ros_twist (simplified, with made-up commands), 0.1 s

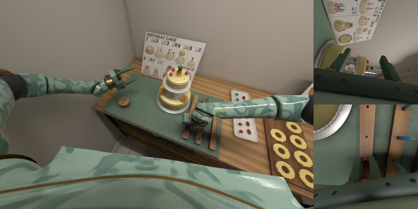R 358 -147 47, 14 1 -99, -1 -100 -1, 17. L 569 206 195, 63 -78 1, 0 1 100, 72. Base. Camera 112 9 613, 53 7 -84, 12 -99 0

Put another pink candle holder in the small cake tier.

right_twist: {linear: {x: 0.003, y: 0.001, z: 0.014}, angular: {x: 0.00, y: 0.00, z: 0.00}}
right_gripper: {position: 0.015}
left_twist: {linear: {x: 0.000, y: 0.000, z: 0.000}, angular: {x: 0.00, y: 0.00, z: 0.00}}
left_gripper: {position: 0.072}
cmd_vel: {linear: {x: 0.000, y: 0.000}, angular: {z: 0.00}}
